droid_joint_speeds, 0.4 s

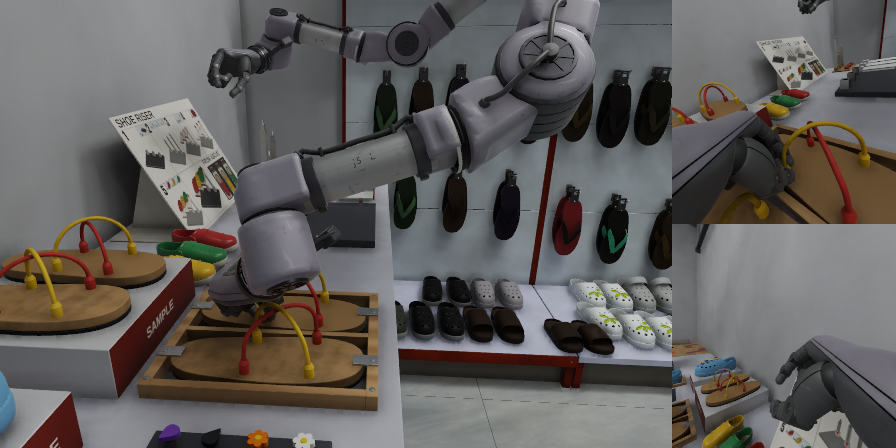R joints 45 -7 59 64 -72 -33, 665 21 314, -11 73 -68, 70 54 47, 11, tips 15 28 124, 22 65 125, 5 43 74, -11 40 66, -27 38 59. L joints 5 39 62 96 -61 -61, 417 437 40, -2 -42 -91, -89 43 -18, 3, tips 14 -38 124, 21 -55 125, 5 -56 125, -12 -42 56, -28 -40 51. Torso joints 619. Base. Camera 164 1001 390, 24 -91 -34, -97 -25 0

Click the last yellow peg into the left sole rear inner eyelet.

[0.00, 0.00, 0.01, 0.00, 0.00, 0.00, 0.89, 0.000, 0.000, 0.000, 0.000, 0.000, 0.000, 0.000, 0.000, 0.000, 0.000, 0.000, 0.000, 0.000, 0.000, 0.000, -0.01, 0.08, 0.06, 0.03, -0.04, 0.08, 0.58, -0.005, 0.096, 0.024, 0.007, -0.067, 0.012, 0.000, -0.067, 0.014, 0.001, 0.005, 0.020, 0.003, 0.005, 0.015, 0.000, 0.000, 0.000, 0.000]
